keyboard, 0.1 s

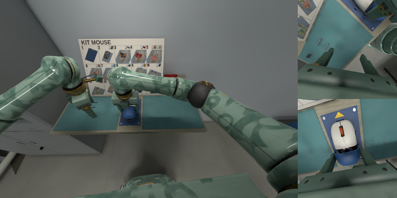R -101 433 281, 0 100 1, 100 0 2, 71. L -266 387 262, 0 100 1, 45 0 -89, 83. Base. Head -6 51. Camera 487, 0 77 63, 100 0 0

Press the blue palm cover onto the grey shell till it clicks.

R> f3 x7
